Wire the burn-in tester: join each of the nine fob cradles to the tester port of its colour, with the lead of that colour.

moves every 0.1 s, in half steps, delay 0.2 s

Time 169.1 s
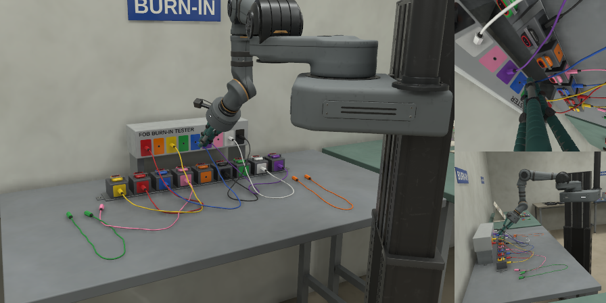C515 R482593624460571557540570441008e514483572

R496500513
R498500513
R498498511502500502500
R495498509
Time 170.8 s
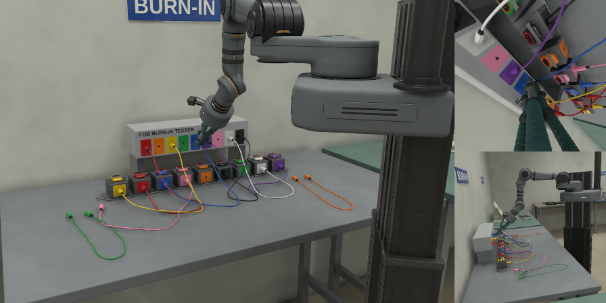C515 R479593628464574557538568437007e509482571

R500500502
hold
hold
R498500502500500500500
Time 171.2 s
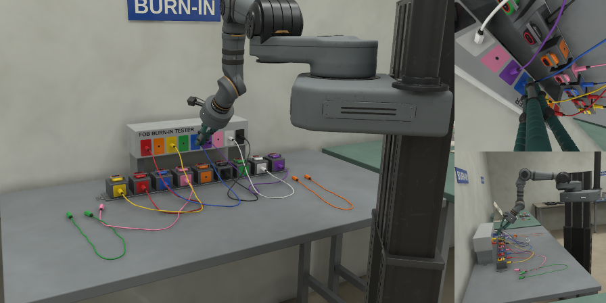C515 R479593628464573558538568438007e509482571

hold
hold
hold
hold
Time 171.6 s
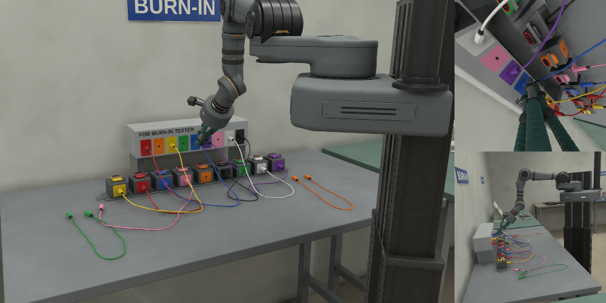C515 R479593628464573558538568437007e509482571

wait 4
R500500500500500500521
hold
R500498498
R503496493
R511488482
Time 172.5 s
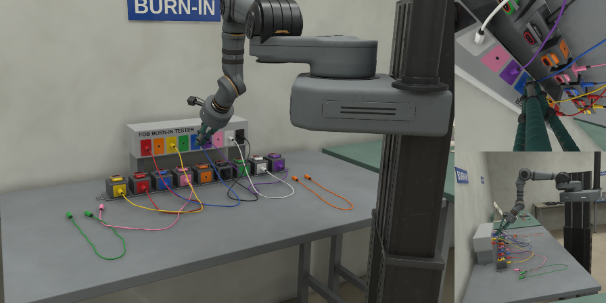C515 R479593629464573558538568437012e509482570

R521480466
R535472443
R548470427500502500500
R557476419500504502500
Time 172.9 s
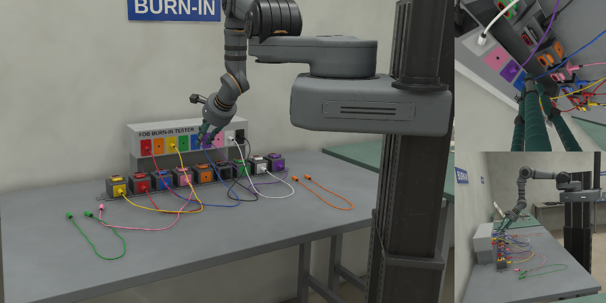C515 R481590625464573558538568437028e510479569

R565486420502506502500
R576500434502506500500
R587512453500506500500
R596522480500506500500
